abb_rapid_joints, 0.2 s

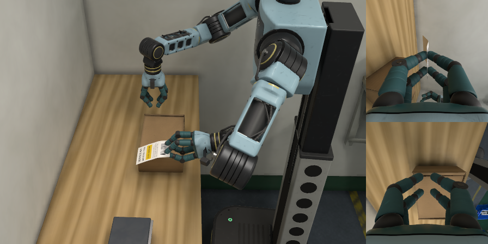R joints 42 23 -56 90 46 -98 -135, 468 -97 134, 0 0 -100, -99 -10 0, 12, tips 19 -14 131, 19 14 131, -19 14 131, -19 -15 131. L joints 37 53 -113 124 -56 -96 -64, 367 193 168, 97 9 -21, 21 2 98, 0, tips 19 6 130, 19 -5 130, -19 -4 131, -19 7 131. Torso joints 830. Base. Camera 207 1138 1045, 10 -77 -63, -99 -12 0
T_ROB_R: MoveAbsJ [42.2,22.6,-56.4,90.0,46.1,-97.6,-135.0], vmax, fine, tool0;
T_ROB_R: g_MoveTo 12.5;
T_ROB_R: Set_thumb [18.8,-14.4,130.6];
T_ROB_R: Set_index [18.6,14.2,130.8];
T_ROB_R: Set_middle [-18.6,14.4,131.4];
T_ROB_R: Set_ring [-18.6,-14.8,130.9];
T_ROB_L: MoveAbsJ [36.6,52.8,-113.3,124.3,-55.6,-95.9,-64.3], vmax, fine, tool0;
T_ROB_L: g_MoveTo 0.0;
T_ROB_L: Set_thumb [18.8,6.0,130.2];
T_ROB_L: Set_index [18.6,-5.1,130.4];
T_ROB_L: Set_middle [-18.6,-4.3,130.8];
T_ROB_L: Set_ring [-18.6,6.8,130.6];
Set_torso [829.6];
Set_base [0.0,0.0,0.0];

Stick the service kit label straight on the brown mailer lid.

T_ROB_R: MoveAbsJ [42.2,22.6,-56.4,90.0,46.1,-97.7,-135.0], vmax, fine, tool0;
T_ROB_R: g_MoveTo 12.8;
T_ROB_R: Set_thumb [18.7,-14.4,130.6];
T_ROB_R: Set_index [18.6,14.4,131.6];
T_ROB_R: Set_middle [-18.6,14.8,131.5];
T_ROB_R: Set_ring [-18.6,-14.4,131.7];
T_ROB_L: MoveAbsJ [34.6,36.3,-110.0,116.1,-51.1,-101.1,-69.8], vmax, fine, tool0;
T_ROB_L: Set_thumb [18.7,-5.4,124.5];
T_ROB_L: Set_index [18.6,10.4,121.9];
T_ROB_L: Set_middle [-18.6,14.5,120.3];
T_ROB_L: Set_ring [-18.6,-9.2,121.9];
